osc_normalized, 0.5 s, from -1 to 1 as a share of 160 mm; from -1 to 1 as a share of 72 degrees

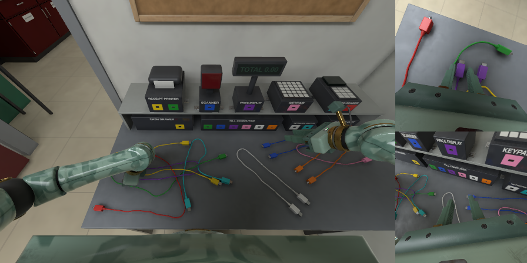R 428 -332 196, 58 36 -73, 53 -85 1, 35. L 336 282 22, -4 50 -87, 100 7 0, 28. Base. Head 0 53. Camera 120 0 628, 60 0 -80, 0 -100 0

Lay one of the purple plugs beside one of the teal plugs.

[0.000, 0.000, 0.000, 0.000, 0.000, 0.000, 0.37, 0.001, -0.001, -0.013, 0.000, 0.000, 0.000, 1.00, 0.000, 0.000, 0.000, 0.000, 0.000]
